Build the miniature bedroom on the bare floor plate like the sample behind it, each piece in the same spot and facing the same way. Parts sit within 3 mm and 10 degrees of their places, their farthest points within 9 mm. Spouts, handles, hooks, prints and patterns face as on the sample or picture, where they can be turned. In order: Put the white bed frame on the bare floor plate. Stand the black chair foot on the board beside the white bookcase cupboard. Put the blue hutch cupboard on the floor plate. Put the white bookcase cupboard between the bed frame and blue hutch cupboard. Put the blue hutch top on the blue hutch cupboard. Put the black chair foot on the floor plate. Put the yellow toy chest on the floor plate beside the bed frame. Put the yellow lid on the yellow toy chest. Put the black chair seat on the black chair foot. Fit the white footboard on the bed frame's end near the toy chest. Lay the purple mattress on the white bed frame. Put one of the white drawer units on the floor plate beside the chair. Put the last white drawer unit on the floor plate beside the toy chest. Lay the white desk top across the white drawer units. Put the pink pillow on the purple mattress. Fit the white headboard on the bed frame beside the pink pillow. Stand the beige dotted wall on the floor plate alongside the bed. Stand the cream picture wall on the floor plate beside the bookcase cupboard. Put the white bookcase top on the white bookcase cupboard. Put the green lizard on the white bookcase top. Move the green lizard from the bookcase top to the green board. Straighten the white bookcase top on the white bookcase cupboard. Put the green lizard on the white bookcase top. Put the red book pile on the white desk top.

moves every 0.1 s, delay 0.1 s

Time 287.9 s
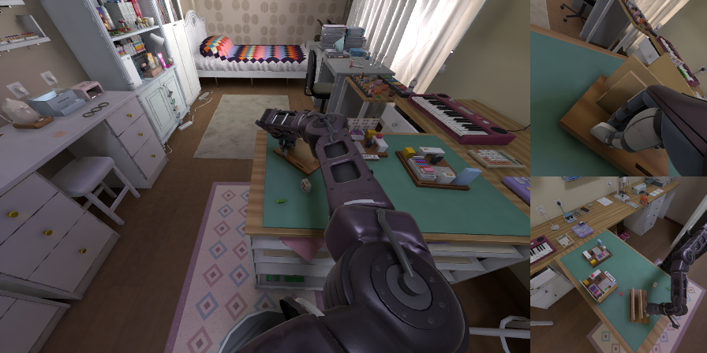C545 R525617410502600501577498564003t513530605i520545606m506546606r492534555l482533550e539556337 E462546

Rt501518494i498496497m499492496r500500497
Ri499495496
R500495499l500500498
R500486499t502515495r500500498
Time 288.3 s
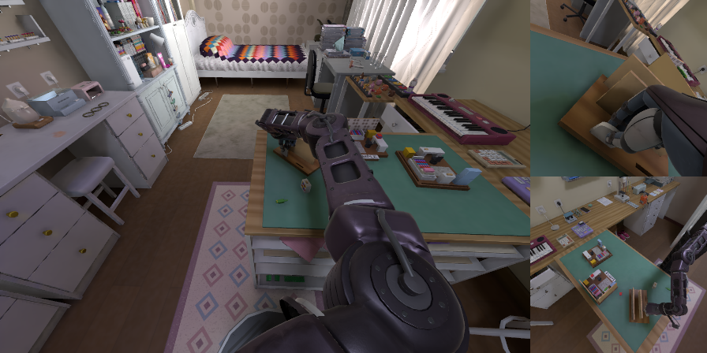C545 R525618410502600501577498564001t513532605i520546605m505545606r492534553l482533548e539556337 E462546

R499478499r500500498l500500498
R500474498
R500473498i498493498r500500498l501501498e505480498
R500476499e502481498
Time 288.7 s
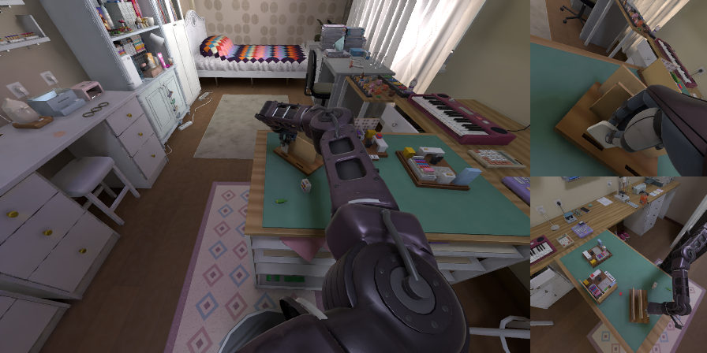C545 R525609410501600501577498564001t513532605i520546605m505545606r492534551l482533546e541552336 E462546

R499483499
Rt500514494r500501498l500500498
hold
hold
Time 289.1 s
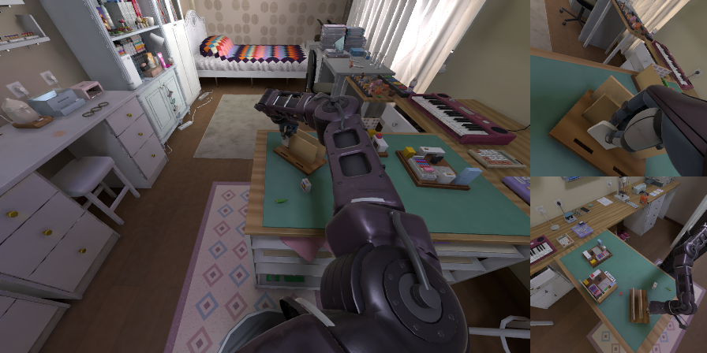C545 R525602410501600501577498564001t513532605i520546606m505545606r492534549l483534545e541546336 E462546

hold
R500499499t501514495r500501499l500501499
R500495499e500494500
R500487498e501486500
